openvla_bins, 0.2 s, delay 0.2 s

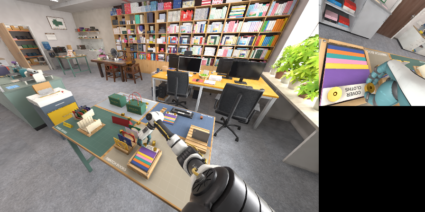R -100 270 756, 0 84 54, -89 25 -39, 19, tips 15 31 124, 24 62 125, 6 67 125, -10 40 65, -21 39 58. Base. Head -46 32. Camera 712, 0 -84 -54

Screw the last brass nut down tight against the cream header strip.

128 128 128 128 189 167 4 129 129 128 128 126 128 128 128 128 128 128 127 128 128 128 128 128 128 128 128
